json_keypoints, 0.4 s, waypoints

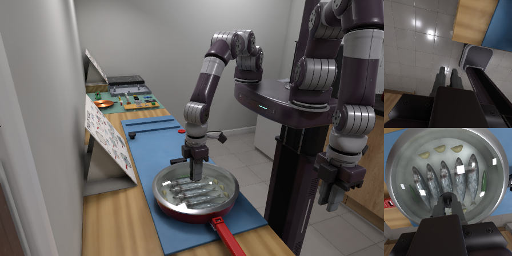R 443 137 102, -2 0 -100, 0 -100 0, 18. L 216 458 172, 0 0 -100, 1 -100 0, 15. Base. Camera 721 796 577, -34 -86 -39, -93 36 2
{"right": {"points": [445.4, 137.1, 222.4, 442.9, 155.8, 102.3, 442.9, 117.5, 102.5]}, "left": {"points": [215.8, 458.2, 291.7, 216.2, 440.4, 171.7, 216.0, 475.7, 171.7]}, "base": [0.0, 0.0, 0.000]}

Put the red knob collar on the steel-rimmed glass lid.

{"right": {"points": [439.0, 114.7, 245.8, 436.7, 133.4, 125.7, 436.7, 95.1, 125.9]}, "left": {"points": [215.6, 458.3, 291.8, 216.0, 440.5, 171.9, 215.8, 475.9, 171.8]}, "base": [0.0, -0.1, 0.000]}
